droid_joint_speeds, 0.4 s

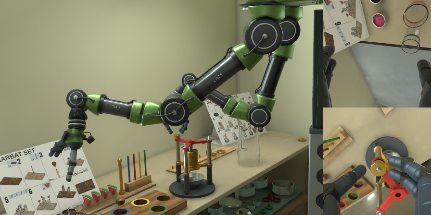R joints -13 11 112 16 -86 157, 545 -85 263, 1 -2 -100, -77 -64 0, 34, tips 0 -26 145, 12 25 146, -12 25 146. L joints 20 45 58 -27 -101 -46, 728 506 275, 47 14 -87, -80 49 -35, 126, tips 0 75 145, 12 -74 147, -12 -74 147. Torso joints 752. Base. Camera -213 1584 744, 44 -88 -20, -90 -43 -5

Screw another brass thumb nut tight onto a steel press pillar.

[0.16, -0.09, -0.07, -0.02, -0.01, -1.20, 0.72, 0.000, 0.000, 0.000, 0.000, 0.000, 0.000, 0.000, 0.000, 0.000, 0.00, 0.00, 0.00, 0.00, 0.00, 0.00, 0.00, 0.000, 0.000, 0.000, 0.000, 0.000, 0.000, 0.000, 0.000, 0.000, 0.000, 0.000, 0.000, 0.000]
